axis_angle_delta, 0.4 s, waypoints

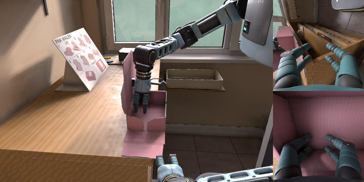R 485 -33 759, 8 0 -100, 1 100 0, 36, tips 19 -26 131, 19 26 131, -19 26 131, -19 -26 131. L 384 266 706, 13 -83 -54, -8 54 -84, 40, tips 18 28 131, 19 -28 131, -19 -28 131, -19 28 131. Base. Camera 397 731 1181, 13 -90 -41, -99 -12 -3

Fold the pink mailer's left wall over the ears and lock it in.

right position: 0.0 -0.1 -1.1; rotation: 0.39 -0.91 -0.17 0.7; gripper: 4.5; thumb: 0.0 -0.4 0.1; index: 0.0 0.5 0.2; middle: 0.0 0.0 0.0; ring: 0.0 0.0 0.0
left position: 0.0 -0.1 0.7; rotation: 0.54 0.84 0.01 0.1; gripper: 5.8; thumb: 0.0 1.0 0.0; index: 0.0 -1.0 0.0; middle: 0.0 -1.3 -0.1; ring: 0.0 1.0 0.0
base: 0.0 0.0 0.0
